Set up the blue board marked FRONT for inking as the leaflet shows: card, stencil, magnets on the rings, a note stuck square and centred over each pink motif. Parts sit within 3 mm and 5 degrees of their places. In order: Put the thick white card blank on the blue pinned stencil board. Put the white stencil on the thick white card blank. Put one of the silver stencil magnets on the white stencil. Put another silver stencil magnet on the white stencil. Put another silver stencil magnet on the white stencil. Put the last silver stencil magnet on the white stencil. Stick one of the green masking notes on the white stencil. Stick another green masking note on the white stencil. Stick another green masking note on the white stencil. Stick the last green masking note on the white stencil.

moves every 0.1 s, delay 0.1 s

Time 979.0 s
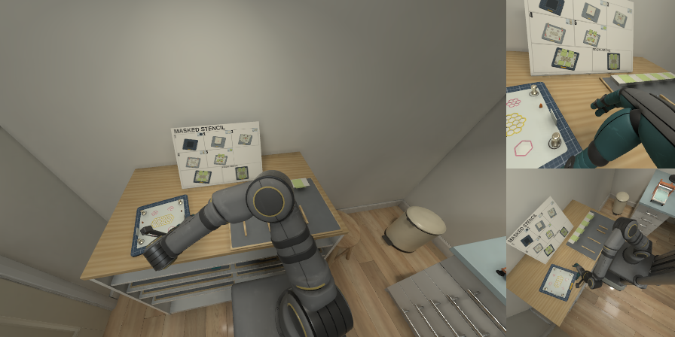C542 R439646330457585531557500582081t513490603i518589604m504588605e512566304

R510494505498507503500t500510501i500491501m500493500
R520489510497514507500t500512501i500485501m500488500
R533484516495522511500t500511500i500488500m500487500
R544482520494526513500t500508499i500489500m500488500
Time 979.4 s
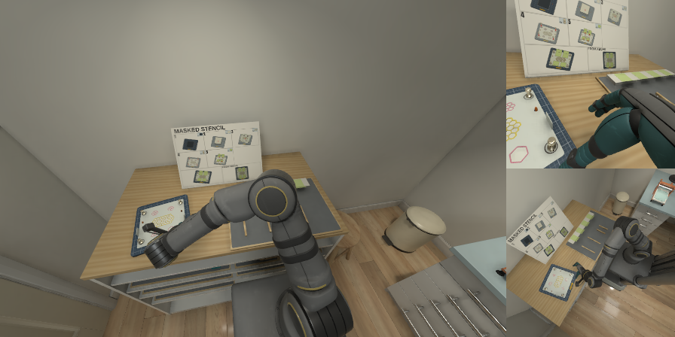C542 R442644331456584532563503578072t513497605i518579606m504583605e514564304

R553482524493529514500t500506499i500488500m500488500
R559484527493530515500t500510500i500488500m500488500
R565487529493530515500t500511500i500488500m500488500e539479472
R568489531493530515500t500511500i500495500m500489500
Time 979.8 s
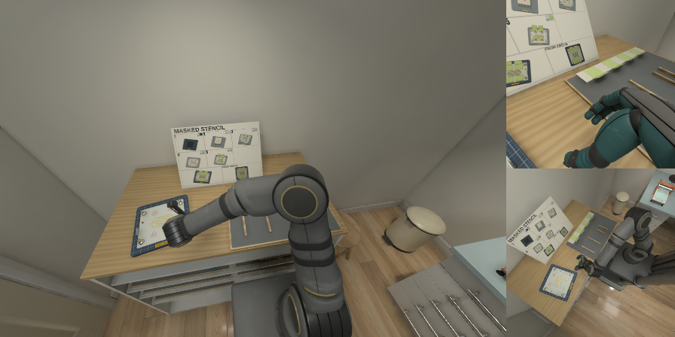C542 R458638339454579541582520553046t513507605i518565606m504567605e525557298

R571492531493530514500t500510500i500494500m500495500
R572494532493529514500t500503500i500498500m499500500
R573496532494529513500t500503499i500494499m500498499
R574498532494528513500t500502500i500499500m500497500
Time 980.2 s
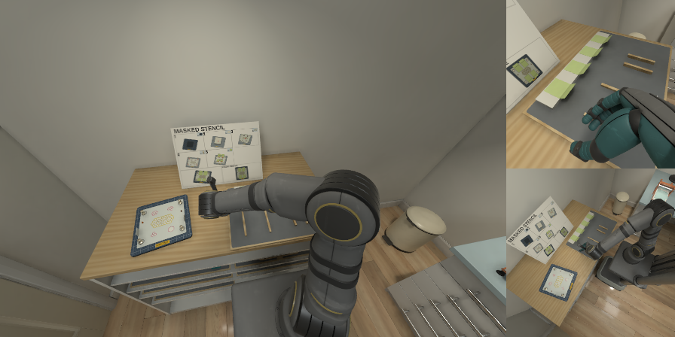C542 R481635350457575550590539520026t513519605i518557606m504558605e536550286

R575500531494528513500t500501500i500499500m500499500e505497484
R575502530494528513500t500505499i500498499m500499500e515500499
R575504529494528513500t500501500i500501500
R575506528494528513500t500504500i500498500m500499500
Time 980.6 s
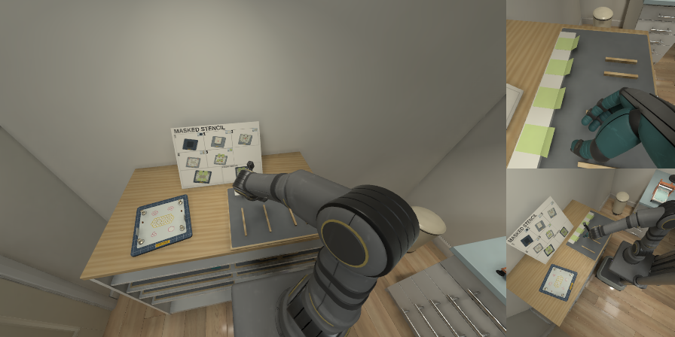C542 R510635362464572559582555483021t513522604i518554605m503556605e541549279

R575509527494529514500t500501500i500502500
R573511527494530514500t500503500i500499500m500499500
R570514525493530514500t499500500i500502500m500500501
R566516523493530514500
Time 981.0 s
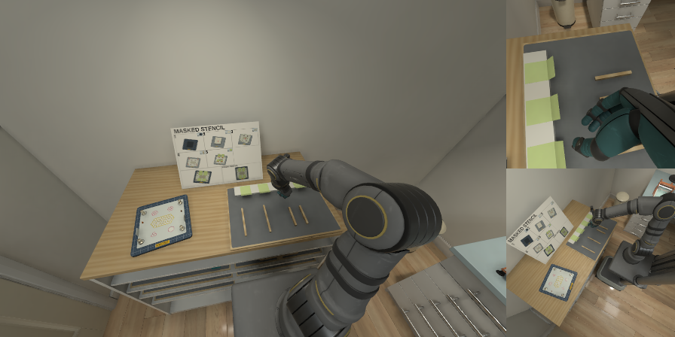C542 R535638371473571565561565454018t513524604i518555605m503555605e555554287

R561519520493530514500i500501500
R555521518494529514500t500499500m500500499
R544520514495526512500m500500499
R533517511496521510500
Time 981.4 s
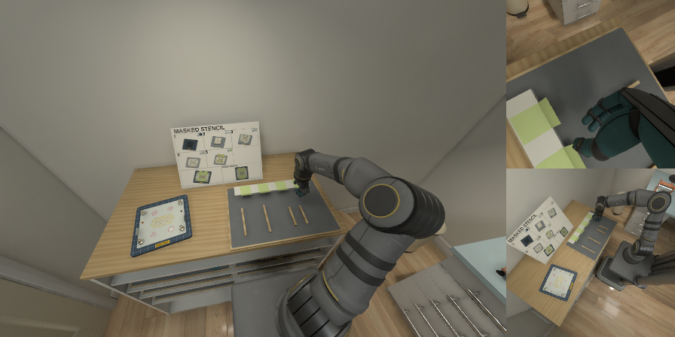C542 R556644378484573566529568432020t513523604i518556605m503556605e567562295

R519511506497513506500
hold
R502501501500502501500
hold
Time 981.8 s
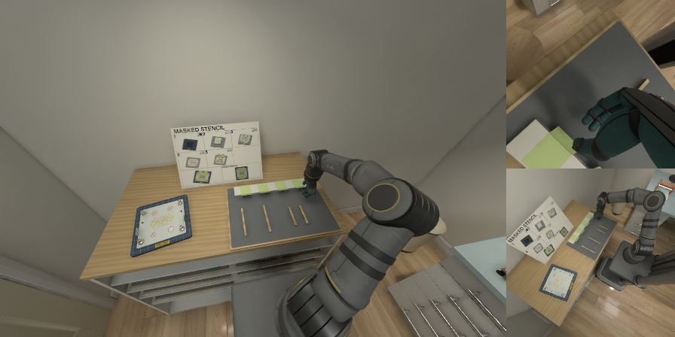C542 R562648380488575565513567427020t513523604i518556605m503556605e569566297

hold
R500500500
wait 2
R499500500
hold
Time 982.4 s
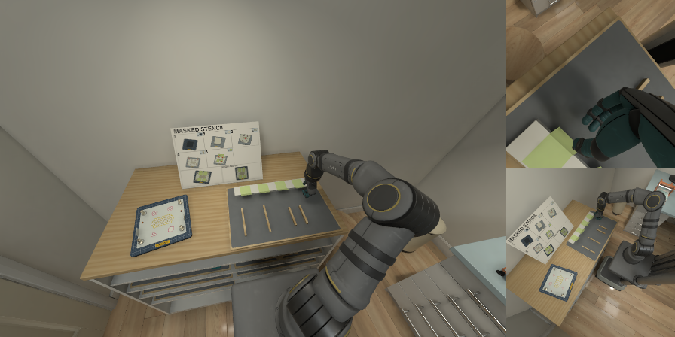C542 R563648380488574566512567427020t513523604i518556605m503556605e570566297

hold
hold
hold
R499506506t500501500i500499500m500499500
R498511511t500504499i500498500
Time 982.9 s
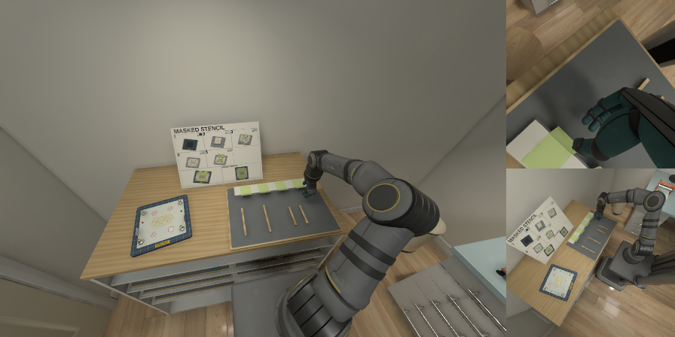C542 R562648380488574566513567427020t513523604i518556605m503556605e570565297

R497516515t500502500i500499500m500498500
R497515515m500499500
R498513512t500503500i500498500
R499509509t500499500i500500501
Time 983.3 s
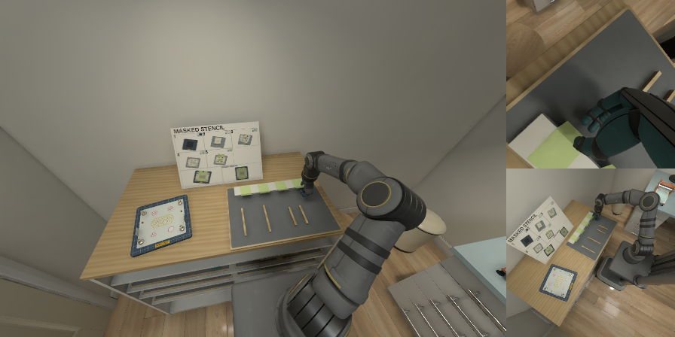C542 R561654386488574566512567427016t513526604i518554605m503554605e570570302

R499506505t500503499i500498499m500499499
Rt500499500i500499500m500499500
Rt500502500i500497499
Rt500503500
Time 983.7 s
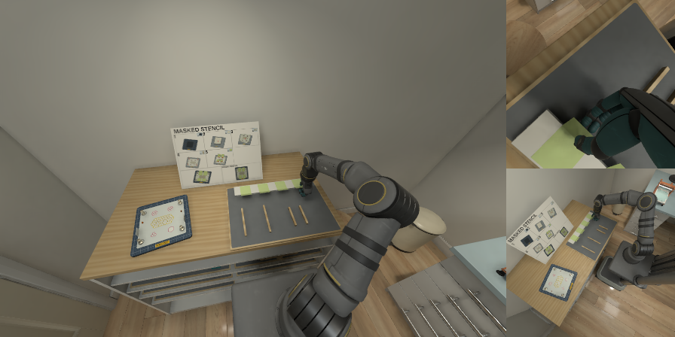C542 R561655387488574566513567427014t513527604i518552605m503553605e570571304

hold
Rt500499501i500500501m500499501
Rt500502501i500498501m500496501
Rt500503500i500497500m500495500
Rt500505500i500495500m500494500
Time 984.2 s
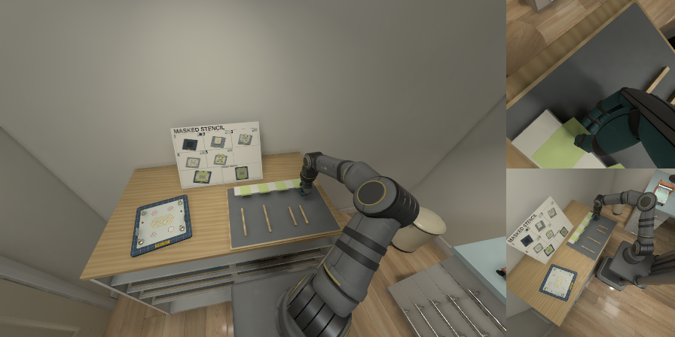C542 R561655387488574566513567427007t513530605i518549605m503550606e570571304

Rt500505500i500495500m500494500
Rt500504500i500495500m500494500
R500500501499500499500t500504500i500495500m500497499
R500498501492500498500t501510496i499493497m500496497
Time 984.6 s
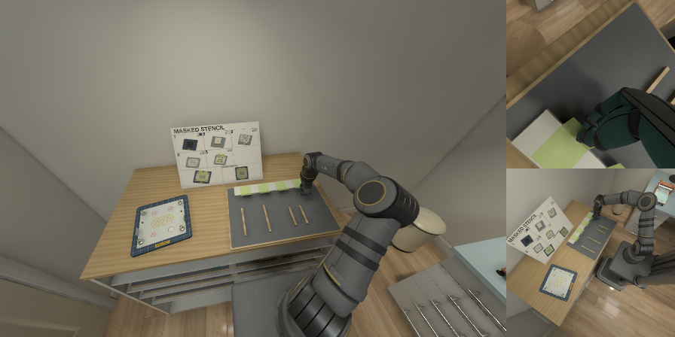C542 R561655387488574566513567427000t513534605i518545606m503545606e570571304

R500497503484500497500t502520490i499487493m500493495
R499496504478500497500t504527484i498482489m501490494
R500496504476500496500t503525486i498482490
R500496504476500496500t503524487m501489494
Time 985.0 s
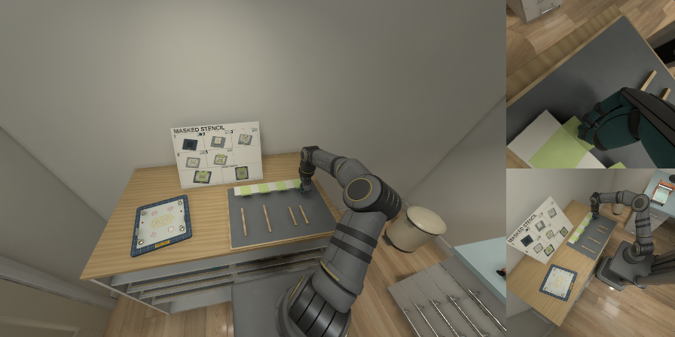C542 R561655387491585551515552416000t513538603i519544605m504545605e568576309

R500496503477500495500t503523488i497481490
R499497502484500497500
R500497500491500498500
R500498499
